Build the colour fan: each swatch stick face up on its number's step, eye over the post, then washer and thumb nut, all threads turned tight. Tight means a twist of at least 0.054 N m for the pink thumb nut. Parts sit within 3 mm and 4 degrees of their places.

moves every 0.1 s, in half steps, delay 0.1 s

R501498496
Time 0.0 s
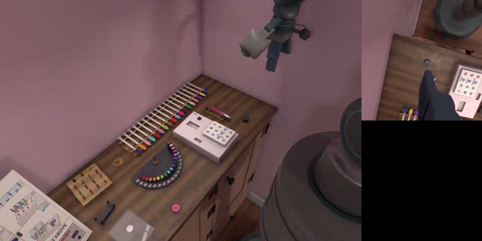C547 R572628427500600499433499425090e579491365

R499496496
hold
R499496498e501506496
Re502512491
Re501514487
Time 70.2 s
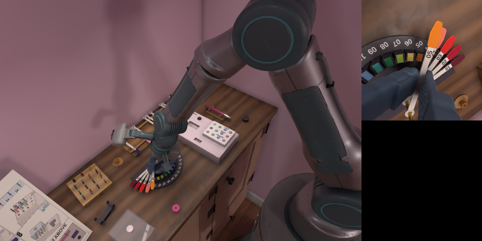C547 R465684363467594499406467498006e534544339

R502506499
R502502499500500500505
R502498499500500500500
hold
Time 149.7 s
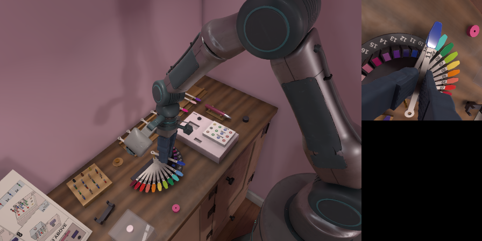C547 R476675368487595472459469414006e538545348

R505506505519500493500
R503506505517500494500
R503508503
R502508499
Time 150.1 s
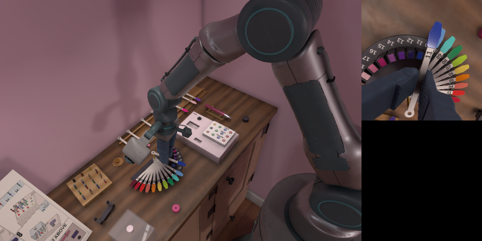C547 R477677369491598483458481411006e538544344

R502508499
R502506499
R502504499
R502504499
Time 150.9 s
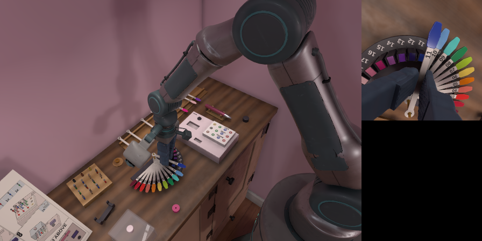C547 R477680369492598484458481411006e536545345

hold
R502500499
R502502499499500502500
R501502498495500503500
R501502498491500504500
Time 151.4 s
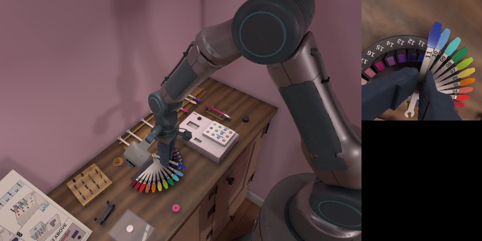C547 R477681369491598483458480411006e536545345

R501502498487500505500
R501502498485500506500
R501500498482500509500
R501500498482500509500
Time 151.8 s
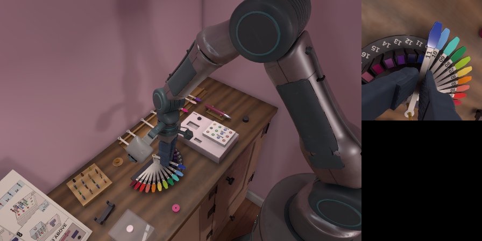C547 R477682368487596473459470414006e535547349

R502500499487500507500
R502500499495500503510
R501498498500502500504
hold
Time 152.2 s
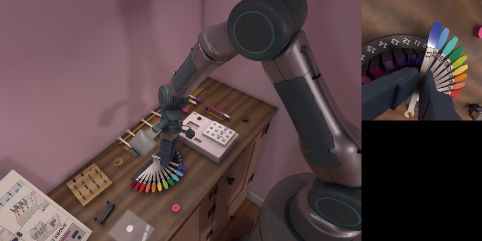C547 R477682368483592466460462416007e536548352

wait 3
R502498499
hold
hold
R502484499
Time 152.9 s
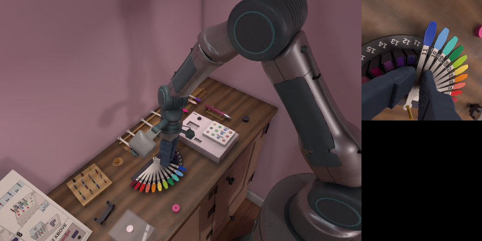C547 R477682368483593467460463417010e535548352

R502468499
R502444499
R499430502
R488434516502502499500
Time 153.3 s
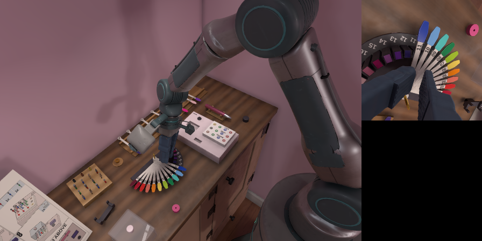C547 R477674368483593467459463417010e538546350

R473452530503506497500
R456474545503508495500
R440490557505510495500
R423500570507514494500
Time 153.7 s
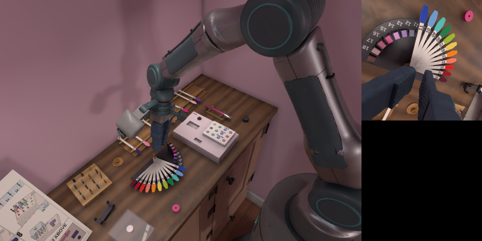C547 R470666375484594469455465418010e540544349

R410502573509516496500
R405510570511516495500
R407522564511516495500
R420542550510514497500
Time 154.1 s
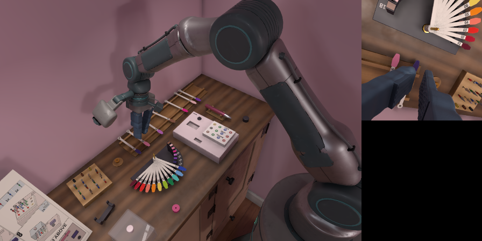C547 R451668390486596477445473421010e528555356

R435556538506510500500
R457558524504506501500
R473552513504504501500
R488536503
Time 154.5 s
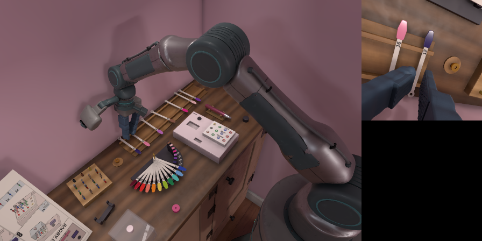C547 R438679398487597481439477424010e517569361

R498522499
R502508499
hold
hold
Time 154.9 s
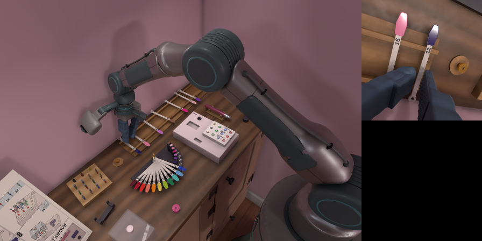C547 R437684398486597483439478424010e515573362

hold
R496506491
R490516484
R492520486
R498518494
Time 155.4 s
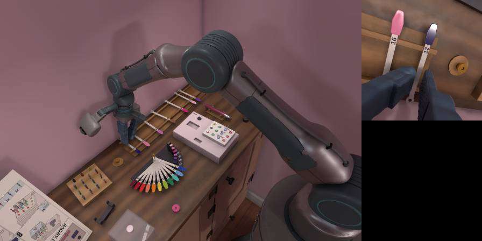C547 R436686397486597483439478424010e514574362

R502518499
R502518499
R502518499
R502514499
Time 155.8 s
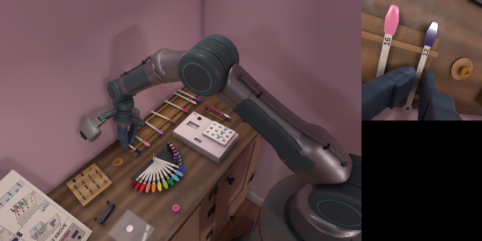C547 R435690396486597483439478424010e512576362

hold
R502504499
hold
R502504499500500500497
hold
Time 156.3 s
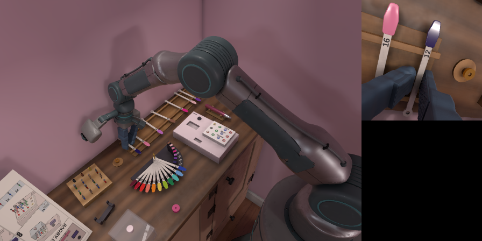C547 R435691396486597482439477424010e512577362

hold
R502504499501500502497
hold
hold
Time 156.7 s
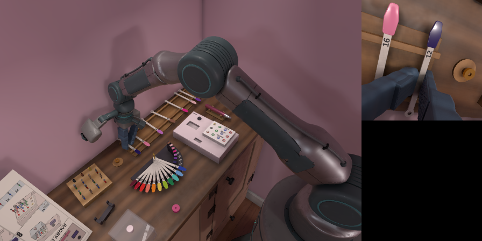C547 R435691396486597482439477424006e512577363

hold
R504504499502502499500
hold
hold
R504492499
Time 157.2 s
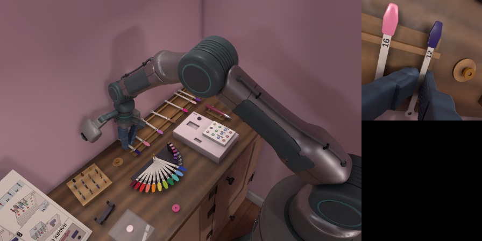C547 R435691396485597483438477425006e512577362

R504476499500498500500
R508448498
R517424494500496500500
R534408487498492501500
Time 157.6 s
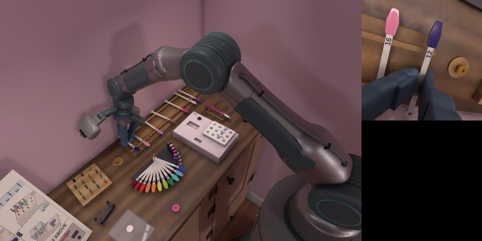C547 R436685396486597482439477424006e513574361

R550408479496488501500
R568424468496482501500
R584446457494478502500
R597470446492474502500
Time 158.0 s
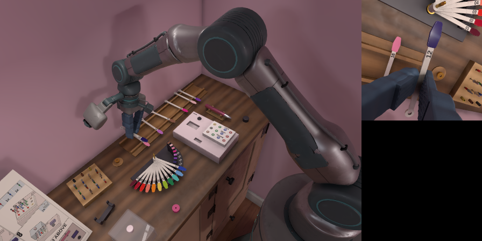C547 R447669391486597479448475419006e523560357

R604488438492472502500
R599498435492472502500
R587502436492474502500
R570510444492478500500
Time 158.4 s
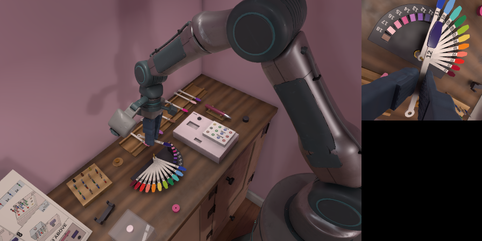C547 R467666378488595472465470411006e535548351

R554518455494482500500
R537532468496488499500
R524536479496494501500
R512532491
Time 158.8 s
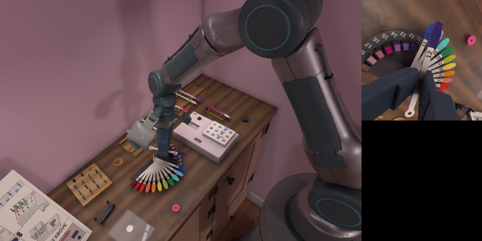C547 R477671370491594468475466409006e539545348

R505520497
hold
R501500498
R502498499
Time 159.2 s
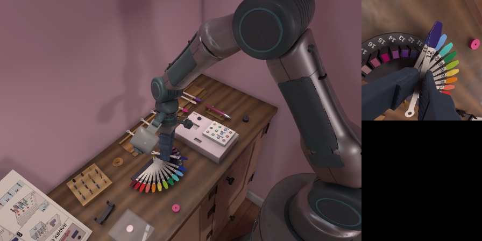C547 R478675369491594467475465409006e537546350

hold
hold
R502502501502498499500
R503506505506498498500
R502508506506500498500
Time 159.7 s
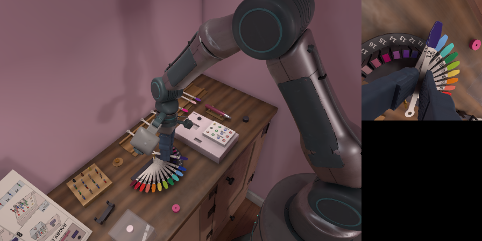C547 R478676370491594468476466409006e537547350

R503508503
R502508499
R502508499
R502508499
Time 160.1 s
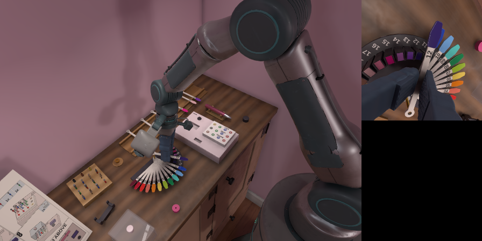C547 R478678370492595469475468408006e536547350

R502506499
R501504498
R501502498
R502502499
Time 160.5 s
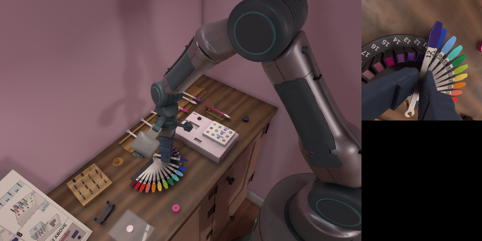C547 R478680370492595469475468408006e535548351

hold
hold
hold
R502500499498500501500
R501504498496500501500
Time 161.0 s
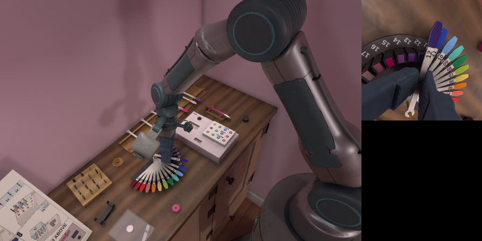C547 R478680370492595469475468408006e535548351

R501506498492500502500
R501504498491500504500
hold
R504500499498500501505
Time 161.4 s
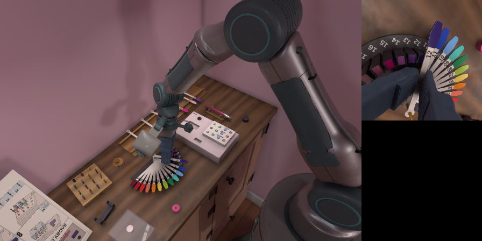C547 R478681370490593464476463410006e534550353

hold
hold
hold
hold
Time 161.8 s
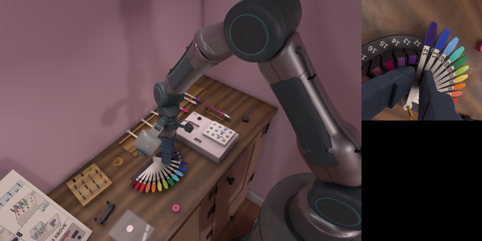C547 R478682370490593464476463410011e534550354

hold
R501484498
R502466499
R503438503
R507420511500502500500
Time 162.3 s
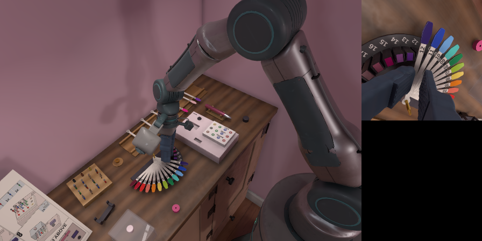C547 R478677370490593464476463410011e536549353

R513422527500504500500
R523442548501506498500
R530468575503510497500
R537488596503512497500
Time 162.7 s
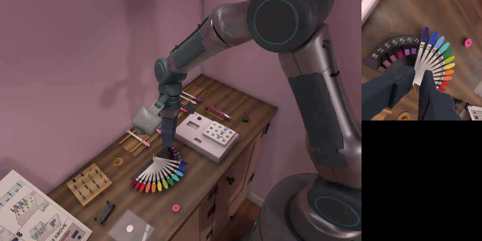C547 R481663378489593466473464411011e543543350

R543498615505514497500
R544500627505514495500
R539498632507516496500
R537498633507518496500
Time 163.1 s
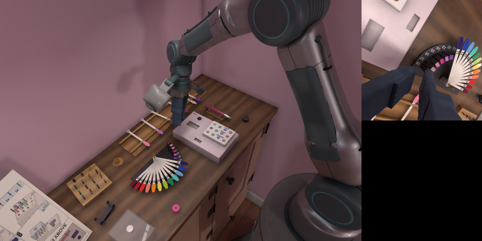C547 R489663402488594469463467413011e546547359

R533498634507518496500
R529500635507516496500
R523502637507516496500
R519504636508518498500
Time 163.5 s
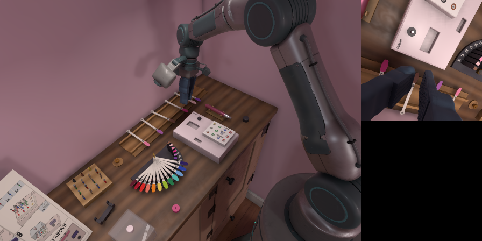C547 R495663430487596474452471417011e547555373

R516516632508516498500
R512530625508516498500
R505550606508514498500
R502564586506512498500
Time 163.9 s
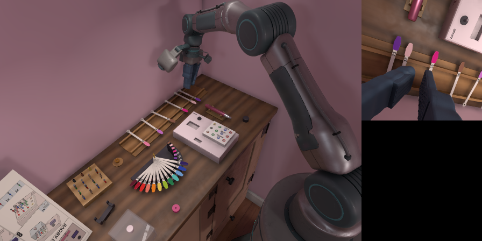C547 R499668458486597479442475423011e547570388

R499568558506508500500
R499562535
R500542515
R499526502
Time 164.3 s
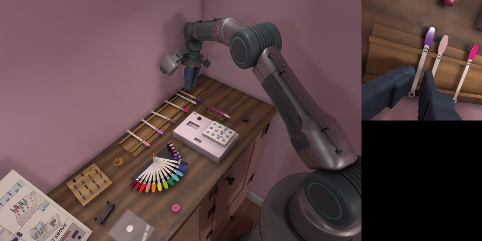C547 R499681469486597482438477425011e546587398

hold
hold
hold
R499498498
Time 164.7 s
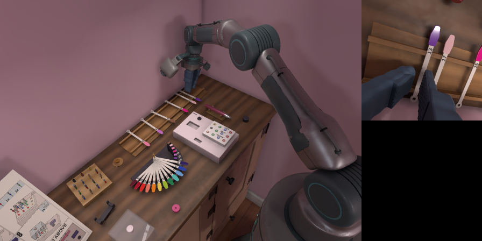C547 R499684469486597483438477425011e546588399

R499500496
R493508487
R487514481
R487518483
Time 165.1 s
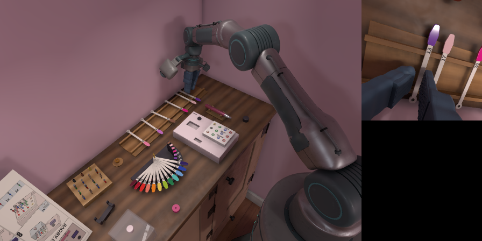C547 R498685468485597483438477425011e545588398

R496518491
R501520498
R501518498
R501516498
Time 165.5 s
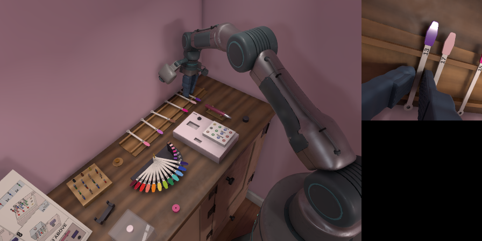C547 R497690467486597483438478425011e544589398

R501514496
hold
hold
R501504496500500500496
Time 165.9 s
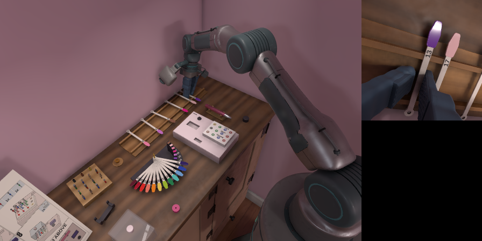C547 R497691467485597483438477425011e544591399

hold
hold
hold
hold
